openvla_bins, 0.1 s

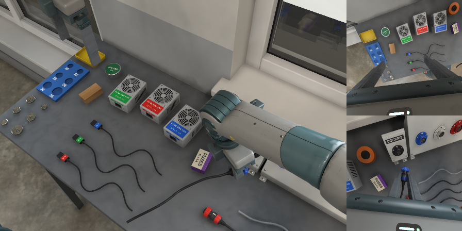R 158 138 850, 24 55 80, 45 66 -60, 20. L -240 -175 849, 6 58 81, 70 56 -45, 128. Base. Camera 858, -6 -58 -81

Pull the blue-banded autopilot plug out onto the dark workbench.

128 133 134 136 139 122 0 128 128 128 128 128 128 255 128 128 128
